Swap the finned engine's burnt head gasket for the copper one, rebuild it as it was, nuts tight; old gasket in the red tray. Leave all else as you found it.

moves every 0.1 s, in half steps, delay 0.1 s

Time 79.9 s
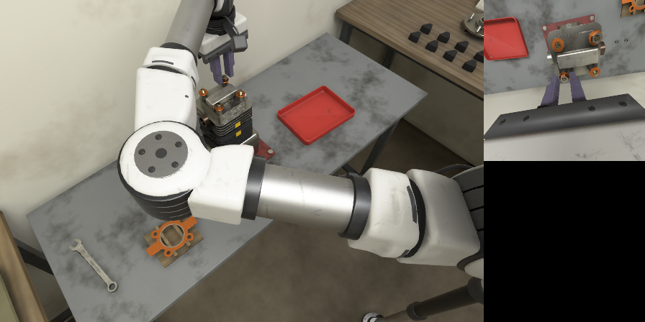C557 R487626385500600500414500449021e478577295

R500500500500548500500
hold
R500500500500502500500
hold
hold
R500500500500476500500
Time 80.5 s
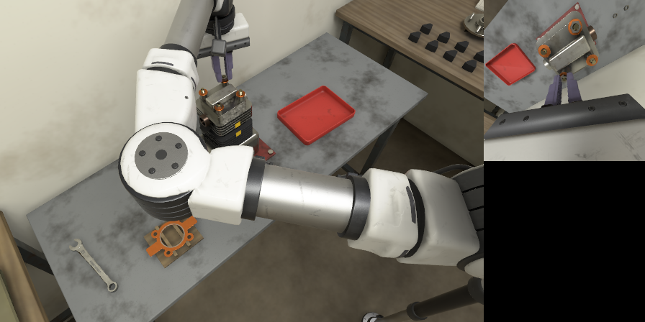C557 R487626385501600500405501469012e478577295

R500500500500432500500
R500500500500398500500
R500500500500386500500
R500500500500386500500
R500500500501384498500
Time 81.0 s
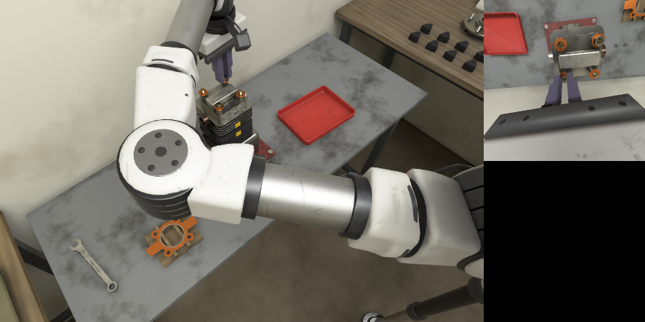C557 R487626385500600500447500415012e478575295

R500500500501384498500
R500500500501384498500e500498500
R500500500501386498500
R500500500501386498500
R500500500501384498500
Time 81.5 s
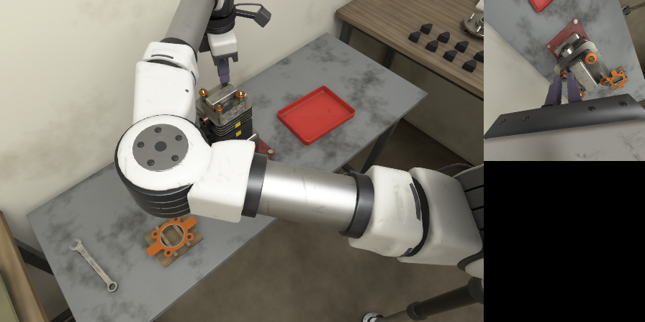C557 R487625385500600500543500410012e478573295

R500500500501384498500
R499500502501384498500
R499500502501384498500
R499500502501384498500
R499500502501384498500
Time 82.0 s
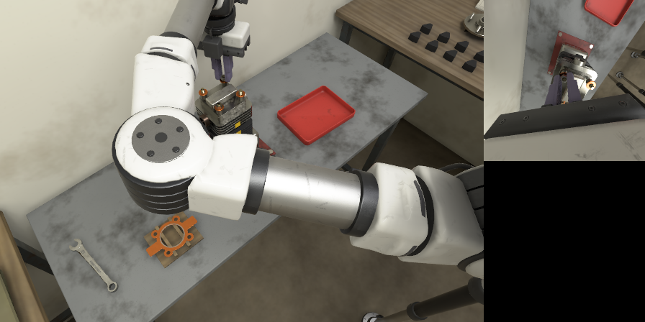C557 R487625385500600500598500478012e478570295

R499500502501384498500
R499500502501384498500
R499500502501386498500
R499500502501386498500
R499500502501384498500
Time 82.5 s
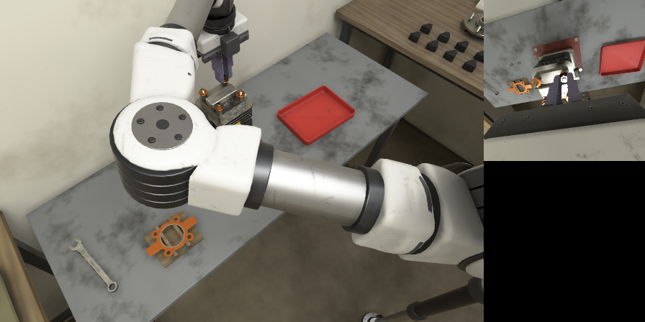C557 R487625385500600500563500577012e479565294

R499500502501384498500
R499500502501384498500e504484501
R499500502501384498500
R499498502501384498500
R499500502500384500500
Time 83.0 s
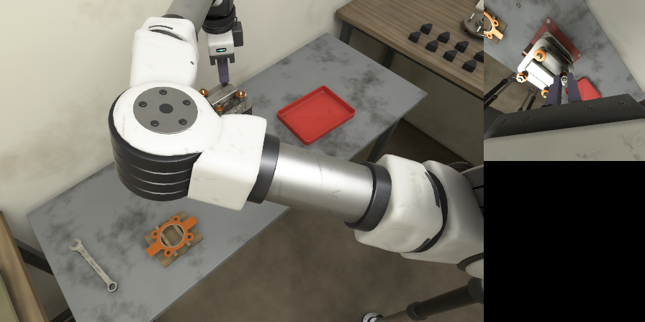C557 R487625385500600500468500595012e481560294

R499500502500408500510
R499500502500452500509
hold
hold
hold
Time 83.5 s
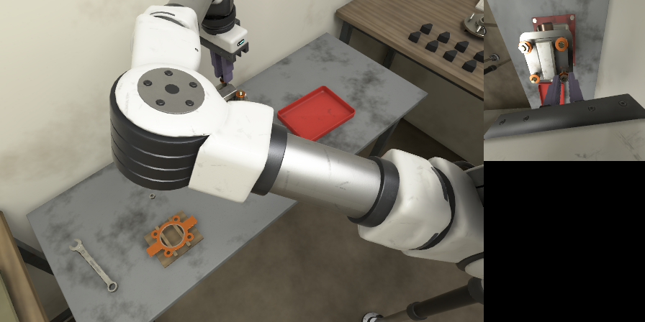C557 R487625385500600500425500566021e482557295

hold
R500500500500522500500
R500500500500562500500
R500500500500596500500
R501500498499608502500
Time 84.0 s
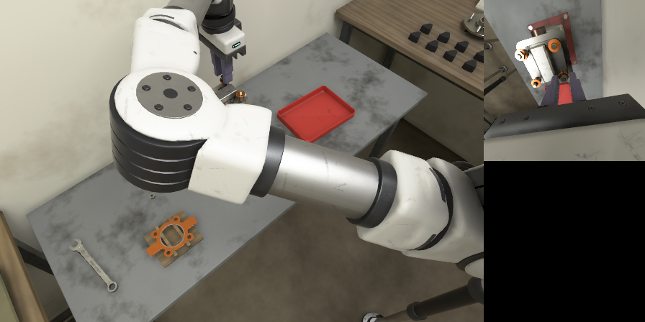C557 R487625385500600500446500584021e481558295

R500500500499610502500
R500500500499610502500
R500500500500608500500e493528499
R500500500502608501500
R500500500502610501500
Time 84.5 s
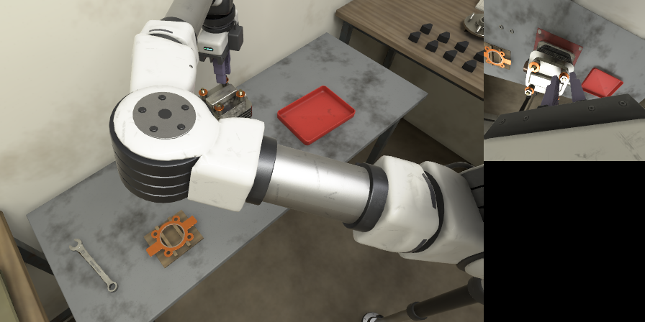C557 R487625385500600500546500589021e479565294

R500500500500610503500
R500500500499608502500
R500500500499608502500
R500502500500610500500
R501502498500610500500
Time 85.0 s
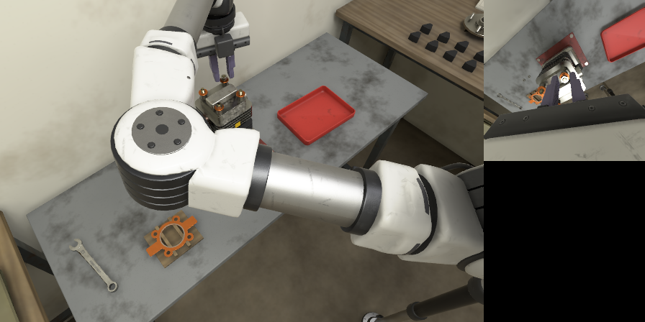C557 R487625385500600500599500514021e479569295

R500500500499608502500
R500500500500608503500
R500500500500610500500
R498500499500610500500
R500500500499610502500
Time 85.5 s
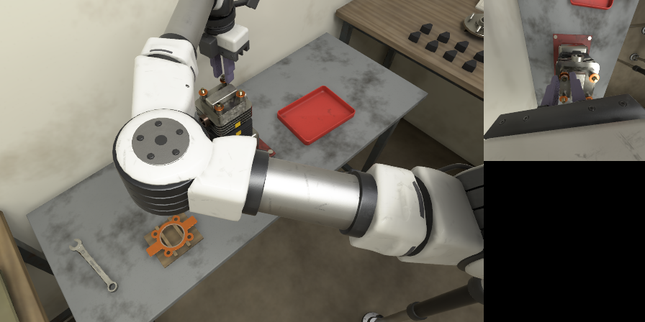C557 R487625385500600500575500434021e478571295

R500500500500608503500
R500500500500608500500
R500500500500608500500
R500500500499588502500
R500500500500546503500
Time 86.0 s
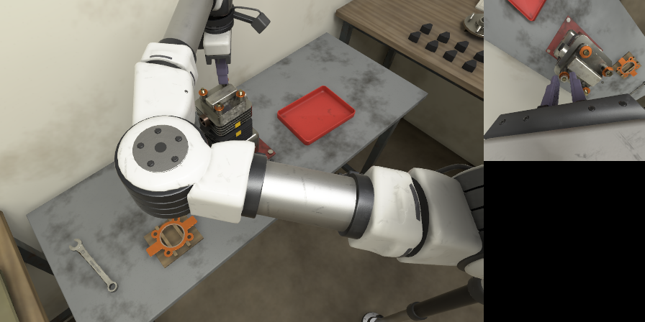C557 R487625385500600500486500401021e478574295

R500500500500514500500
hold
hold
R500500500500500500479
hold
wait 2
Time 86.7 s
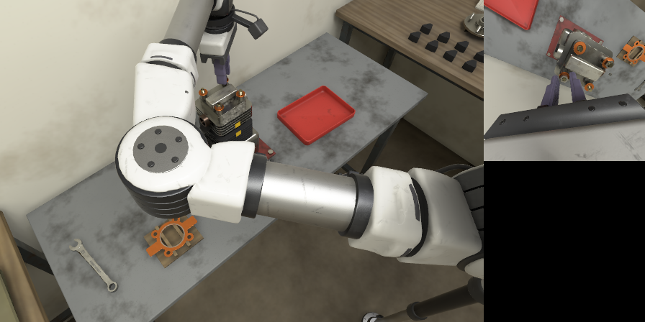C557 R487625385500600500479500402021e478574295

hold
hold
R500500500500492500500
R500500500500456500500
R500500500500416500500e500498500
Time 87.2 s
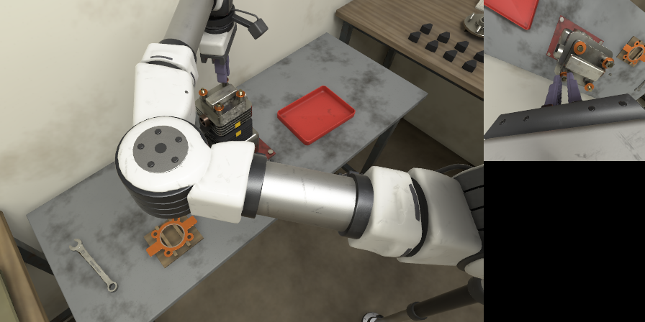C557 R487625385500600500484500401012e478574295

R500500500500392500500
R500498500501388498500
R502498501501388498500
R502498501501388498500
R502498501501388498500
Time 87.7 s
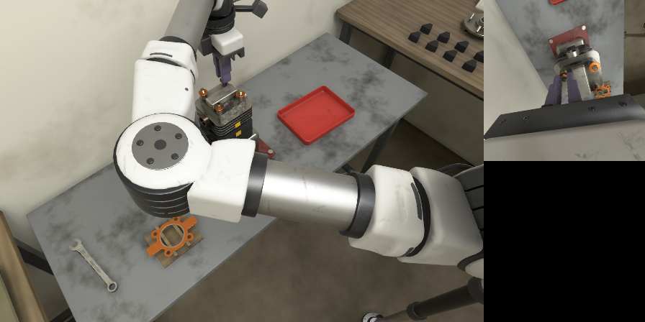C557 R487625385500600500569500428012e478572295

R499498502501388498500
R499498502501388498500
R499498502501388498500
R500498503501386498500
R500498503501386498500
